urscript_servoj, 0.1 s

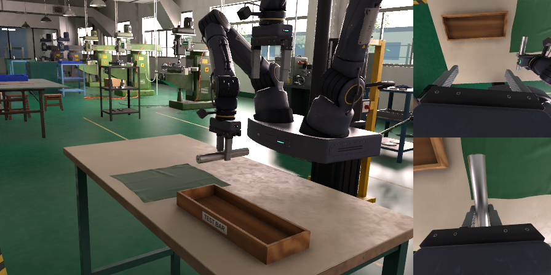R joints -20 60 21 96 -49 50 65, 409 63 92, 0 0 -100, 14 -99 0, 28. L joints -1 8 -1 91 -20 81 3, 420 298 365, 0 0 -100, 0 -100 0, 110. Torso joints 573. Base. Camera 987 1072 410, -44 -87 -22, -89 45 2
servoj([-0.3470, 1.0447, 0.3721, 1.6796, -0.8557, 0.8703, 1.1363]) # right
rq_move(190) # right
servoj([-0.0216, 0.1480, -0.0203, 1.5890, -0.3513, 1.4150, 0.0585]) # left
rq_move(0) # left
set_torso([0.573])
set_base([0.000, 0.000, 0.0000])

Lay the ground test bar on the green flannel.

servoj([-0.3477, 1.0347, 0.3747, 1.6875, -0.8540, 0.8717, 1.1385]) # right
rq_move(255) # right
servoj([-0.0238, 0.1420, -0.0189, 1.5954, -0.3522, 1.4147, 0.0620]) # left
set_base([0.038, 0.025, 0.0016])
